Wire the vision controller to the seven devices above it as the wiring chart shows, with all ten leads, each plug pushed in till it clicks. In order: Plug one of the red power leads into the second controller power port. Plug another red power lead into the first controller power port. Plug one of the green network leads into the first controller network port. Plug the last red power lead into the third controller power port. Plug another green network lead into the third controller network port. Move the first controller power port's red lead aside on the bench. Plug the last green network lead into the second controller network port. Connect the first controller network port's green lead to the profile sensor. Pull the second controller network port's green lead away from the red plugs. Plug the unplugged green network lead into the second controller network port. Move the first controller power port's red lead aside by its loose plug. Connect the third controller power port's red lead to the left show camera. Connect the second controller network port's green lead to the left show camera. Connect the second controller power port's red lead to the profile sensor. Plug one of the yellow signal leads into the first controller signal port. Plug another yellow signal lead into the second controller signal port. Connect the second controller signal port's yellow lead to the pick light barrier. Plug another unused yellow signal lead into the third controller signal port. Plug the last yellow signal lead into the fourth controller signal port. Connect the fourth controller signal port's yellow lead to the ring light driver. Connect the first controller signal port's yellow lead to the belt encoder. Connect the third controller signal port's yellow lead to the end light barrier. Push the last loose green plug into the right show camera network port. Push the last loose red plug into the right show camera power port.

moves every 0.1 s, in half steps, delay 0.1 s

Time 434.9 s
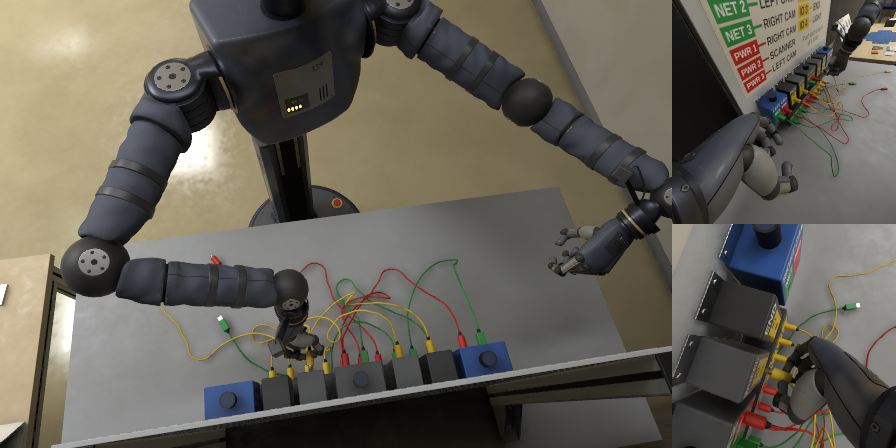C566 R490739280562569463424564491003t518533606i518559608m506545563r490543556l478542551e409659305 L612704326459588524550500587016t517475606i517431607m507456574r490460566l478460559e599673395

R500500493
R501500492
R501500492
R501500492
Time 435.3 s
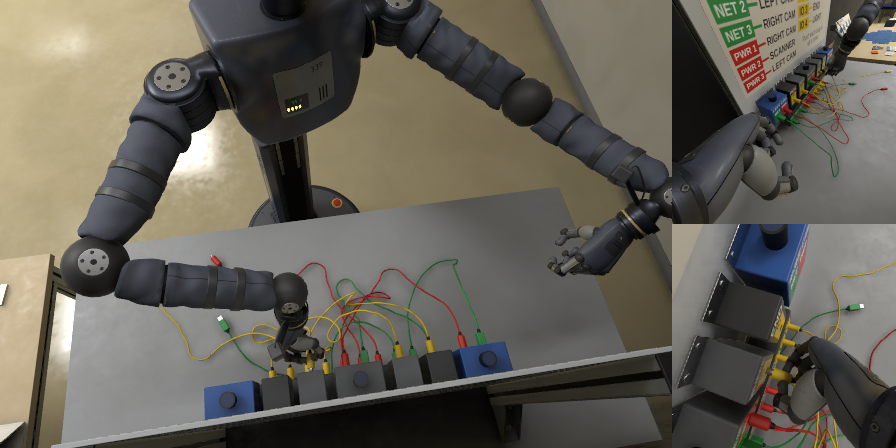C566 R491739278563569463424564491003t517533606i518559608m506545563r490543556l478542551e410659305 L612704326459588524550500587016t517475606i517431607m507456574r490460566l478460559e599673395

Rt501505498
Rt501506497i501492495
Rt502507497i502490495
Rt502509496i502489494
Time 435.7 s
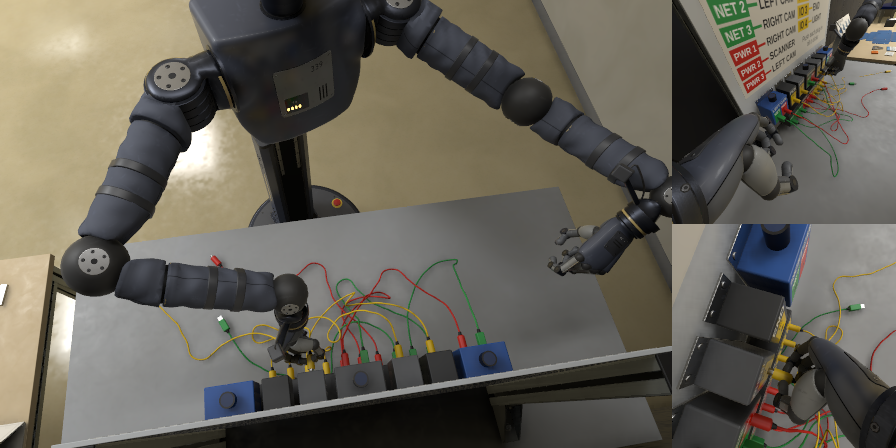C566 R491739278563569463424564491003t517533606i518559608m506545563r490543556l478542551e410659305 L612703326459588524550500587016t517475606i517431607m507456574r490460566l478460559e599673395

Rt502512494i503487493
R501496492498502501500t503520489i504481487m500500501r500500501l500500501
R502494486496504501500t504524484i505476482
R506492481494504499500
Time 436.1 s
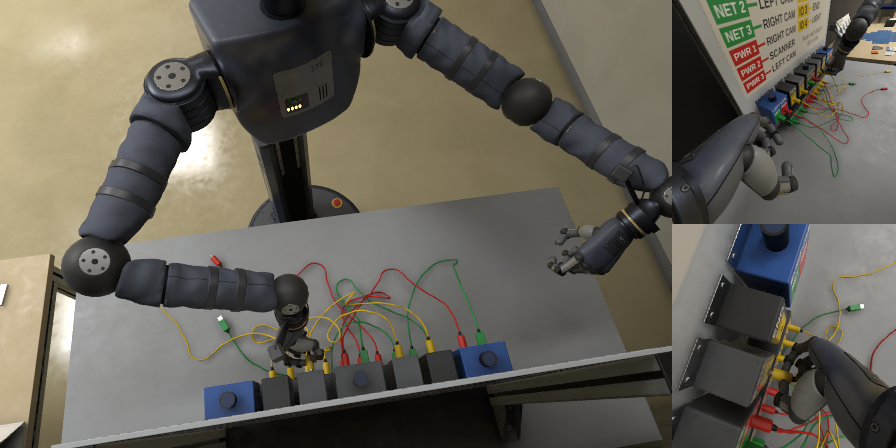C566 R490739277562569462424564491002t517535605i520558608m506545563r490543556l478542551e410659305 L612703326459588524550500587016t517475606i517431607m507456574r490460566l478460559e599673395

R506492481493504498500t505524485i505475482m500500499r500500499
R505492476493504498500l501500499
R506492474492506499500
R505492469492506499500
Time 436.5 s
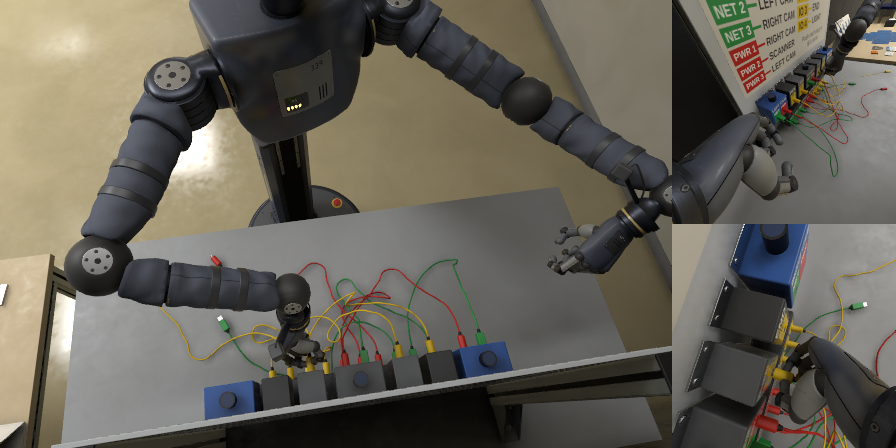C566 R491738275561566457424564491001t516536605i518559608m506545563r490543556l478542551e411659304 L612703327459588524550500587016t517475606i517431607m507456574r490460566l478460559e599673395

R506494471494504499500t505524484i506474481
R507492472494502499500
R508490474
R504494482
